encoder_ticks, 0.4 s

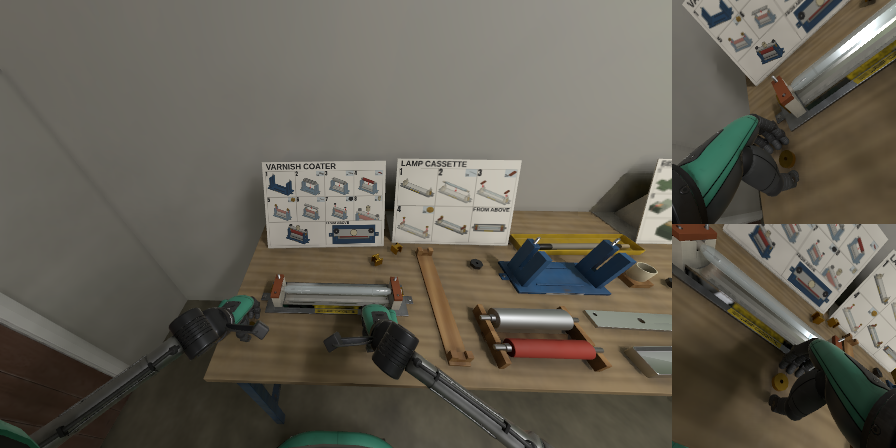R joints 4 31 -49 121 -8 -76 58, 347 -70 19, 0 1 -100, 100 1 0, 42, tips 15 18 124, 21 75 125, 4 75 125, -13 76 122, -27 78 109. L joints -14 50 -21 125 10 -59 48, 361 232 20, -1 0 -100, -100 -1 1, 42, tips 15 -19 124, 21 -76 125, 4 -76 125, -13 -76 121, -27 -78 109. Torso joints 354. Base. Camera 100 3 601, 76 2 -65, 3 -100 0
2098,2406,1488,3429,1954,1180,2703,42,15,18,124,21,75,125,4,75,125,-13,76,122,-27,78,109,1893,2612,1808,3468,2164,1374,2590,42,15,-19,124,21,-76,125,4,-76,125,-13,-76,121,-27,-78,109,354,0,0,2048

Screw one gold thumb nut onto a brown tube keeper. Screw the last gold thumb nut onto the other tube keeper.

2097,2406,1488,3425,1952,1185,2705,36,15,23,124,21,70,125,4,70,125,-13,70,122,-27,73,109,1891,2612,1808,3466,2160,1377,2590,36,15,-24,124,21,-70,125,4,-70,125,-13,-70,122,-27,-73,109,354,0,0,2048
